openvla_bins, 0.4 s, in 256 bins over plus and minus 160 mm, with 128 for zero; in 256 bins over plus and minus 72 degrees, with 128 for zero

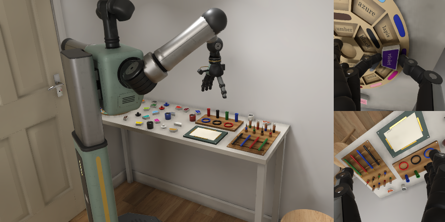R 243 -100 1603, 6 92 38, -48 -31 82, 126, tips 0 -75 145, 23 74 147, 0 74 147, -23 74 147. L -418 -53 2232, 11 93 35, -83 -12 55, 26, tips 0 23 144, 23 -83 143, 0 -20 147, -23 -82 143. Base. Camera 797, -6 -92 -38

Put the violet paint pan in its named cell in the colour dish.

128 128 128 128 128 128 255 128 128 128 128 128 128 128 128 128 128 128 128 128 125 127 128 128 128 60 128 131 128 128 128 128 128 125 128 128 128 128 128 128 128
